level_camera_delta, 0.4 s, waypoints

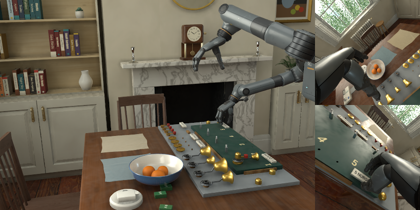R 401 587 1875, 0 100 1, -98 0 -20, 31, tips 16 24 124, 26 71 125, 6 70 125, -13 40 67. L 218 178 1371, 0 100 0, 100 0 3, 96, tips 17 13 122, 29 -106 123, 6 -107 125, -18 -107 121. Base. Camera 654, -1 24 97, 100 3 0

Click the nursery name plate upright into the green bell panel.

R500512500500500500499t500500500i500499500m500500500r500500499 L500500501 B500500500
